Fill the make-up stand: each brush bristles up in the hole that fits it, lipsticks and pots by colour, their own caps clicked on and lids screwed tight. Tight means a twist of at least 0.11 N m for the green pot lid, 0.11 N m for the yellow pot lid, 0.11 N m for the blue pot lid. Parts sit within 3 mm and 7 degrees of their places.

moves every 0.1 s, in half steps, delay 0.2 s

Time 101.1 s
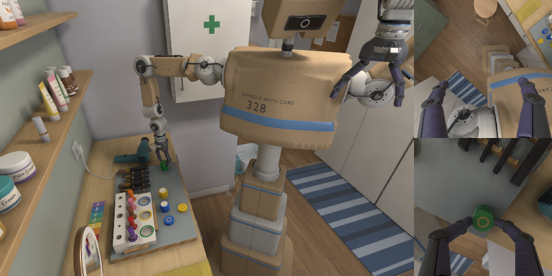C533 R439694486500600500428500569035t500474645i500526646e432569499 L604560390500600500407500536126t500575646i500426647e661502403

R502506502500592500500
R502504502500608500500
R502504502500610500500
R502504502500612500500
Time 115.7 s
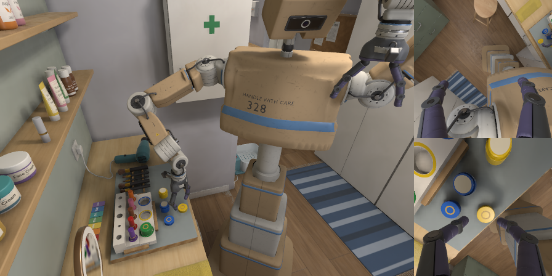C533 R470694416499600500550501586053t500465646i500534646e437594446 L604560390500600500407500536126t500575646i500426647e661502403

hold
R502508502
R502518500
R500522502
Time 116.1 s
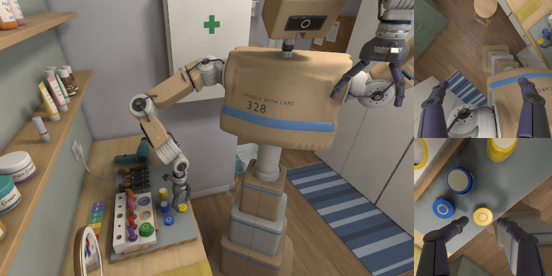C533 R471697417500600500547500588053t500465646i500534646e437595446 L604560390500600500407500536126t500575646i500426647e661502403

R500518502
R500510502
hold
R502498502
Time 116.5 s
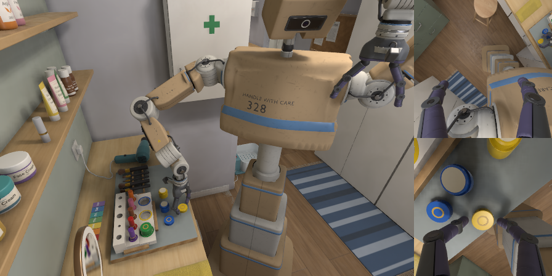C533 R471701417500600500547500588053t500465646i500534646e439598446 L604560390500600500407500536126t500575646i500426647e661502403

Rt500506500i500494500
Rt500512500i500488500
Rt500512500i500488500
Rt500504500i500494499
Rt500513495i500477492
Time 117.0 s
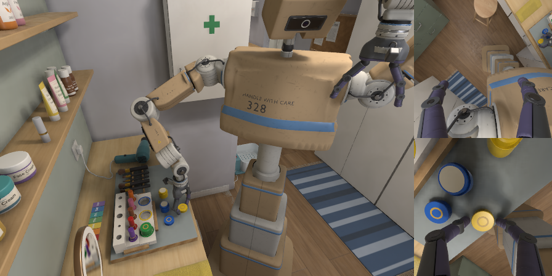C533 R471702417500600500547500588043t500470646i500530647e439598446 L604560390500600500407500536126t500575646i500426647e661502403

Rt500525489i500461482
Rt500531486i500456477
Rt500530487
Rt500531486i500455476
